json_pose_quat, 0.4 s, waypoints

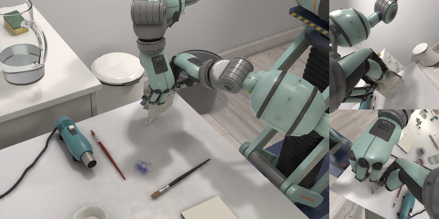R 614 -79 118, 1 -43 -90, -1 90 -43, 0, tips 16 44 122, 22 55 126, 5 54 125, -13 49 121. L 550 -85 119, 24 -43 -87, -1 90 -44, 0, tips 17 -40 125, 22 -55 126, 8 -51 126, -12 -47 122. Camera 1090 647 786, -44 -63 -64, -84 54 5
{"right": {"position": [0.614, -0.079, 0.118], "rotation": [0.003, -0.007, 0.976, -0.219], "gripper": 0.000, "thumb": [0.016, 0.044, 0.122], "index": [0.022, 0.055, 0.126], "middle": [0.005, 0.054, 0.125], "ring": [-0.013, 0.049, 0.121]}, "left": {"position": [0.550, -0.085, 0.119], "rotation": [0.118, -0.031, 0.967, -0.224], "gripper": 0.000, "thumb": [0.017, -0.040, 0.125], "index": [0.022, -0.055, 0.126], "middle": [0.008, -0.051, 0.126], "ring": [-0.012, -0.047, 0.122]}}

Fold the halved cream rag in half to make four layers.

{"right": {"position": [0.612, -0.092, 0.125], "rotation": [0.002, -0.009, 0.975, -0.223], "thumb": [0.020, 0.076, 0.103], "index": [0.019, 0.032, 0.114], "middle": [0.004, 0.044, 0.120], "ring": [-0.013, 0.050, 0.121]}, "left": {"position": [0.548, -0.097, 0.126], "rotation": [0.117, -0.032, 0.965, -0.230], "thumb": [0.021, -0.080, 0.101], "index": [0.019, -0.029, 0.113], "middle": [0.005, -0.038, 0.119], "ring": [-0.012, -0.048, 0.122]}}
